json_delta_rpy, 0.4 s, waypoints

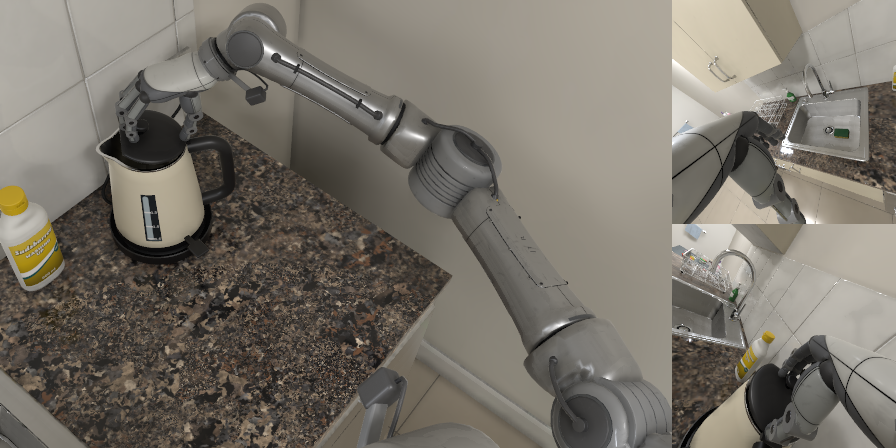R 599 -792 244, 29 3 -96, 95 11 29, 63, tips 11 3 134, 24 82 136, 6 83 135, -11 82 132. L 510 -93 495, 0 0 -100, -100 0 0, 104, tips 9 10 133, 25 -112 135, 6 -113 135, -11 -113 131. Camera 502 24 1087, -15 -59 -80, -99 13 9

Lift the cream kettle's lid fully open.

{"right": {"position": {"x": 0.3, "y": -1.7, "z": -4.1}, "rotation": {"roll": 1.3, "pitch": -5.2, "yaw": 0.5}, "grip": 0.47, "thumb": {"thumb_x": 2.0, "thumb_y": 12.9, "thumb_z": 1.0}, "index": {"index_x": 1.0, "index_y": -0.4, "index_z": 0.7}, "middle": {"middle_x": 0.1, "middle_y": -10.1, "middle_z": -1.8}, "ring": {"ring_x": 0.0, "ring_y": -0.2, "ring_z": 0.0}}, "left": {"position": {"x": 1.8, "y": -1.5, "z": -0.6}, "rotation": {"roll": 0.1, "pitch": 0.1, "yaw": 0.0}}}
